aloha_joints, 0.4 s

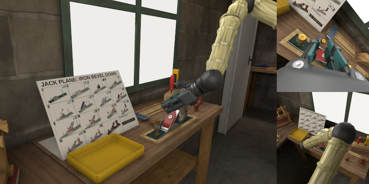R joints 126 30 31 120 -136 -63 -71, 786 -237 129, 71 -31 -63, -17 -95 26, 23. Torso joints 680. Base. Camera 773 658 426, 17 -95 -26, -98 -18 3
[2.207, 0.523, 0.543, 2.100, -2.367, -1.103, -1.234, 0.20, 0.680, 0.000, 0.000, 0.000]

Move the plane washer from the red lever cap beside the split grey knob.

[2.186, 0.363, 0.440, 2.187, -2.583, -1.350, -1.258, 0.20, 0.680, 0.000, 0.000, 0.001]
